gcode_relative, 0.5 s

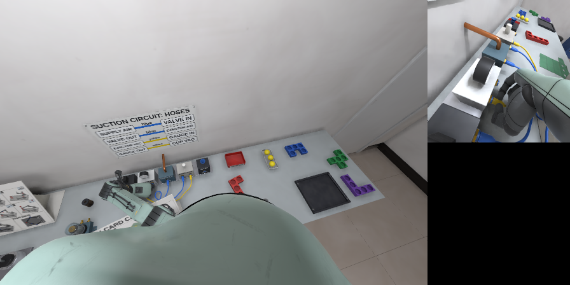R 243 534 49, 7 34 -94, 50 -83 -27, 0, tips 21 42 128, 26 68 131, 8 54 76, -14 52 67. Base. Head 20 55. Camera 98 25 993, 54 20 -82, 35 -94 0

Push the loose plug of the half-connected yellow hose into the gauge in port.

G91 G1 X0.0 Y0.0 Z0.0 A0.0 B0.0 C0.0 S11.5
M100 (thumb) -1.1 -15.6 4.1
M100 (index) -2.6 17.1 2.5
M100 (middle) 0.0 -0.2 3.5
M100 (ring) 0.0 -1.0 4.1
